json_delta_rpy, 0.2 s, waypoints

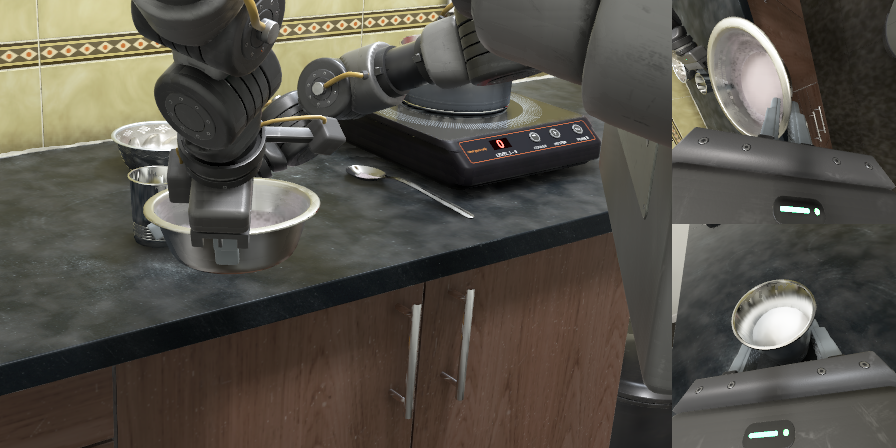R 614 -579 32, 75 43 -50, 49 -87 0, 61. L 439 -245 150, 9 -55 -83, -14 82 -55, 12. Camera 217 661 531, 13 -92 -36, -99 -16 5

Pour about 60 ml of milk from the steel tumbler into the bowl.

{"right": {"position": {"x": -0.6, "y": 0.4, "z": 23.4}, "rotation": {"roll": 0.0, "pitch": 0.0, "yaw": 0.1}, "grip": 0.47}, "left": {"position": {"x": -0.4, "y": 0.1, "z": 0.9}, "rotation": {"roll": -0.3, "pitch": -0.1, "yaw": 0.0}, "grip": 0.00}}
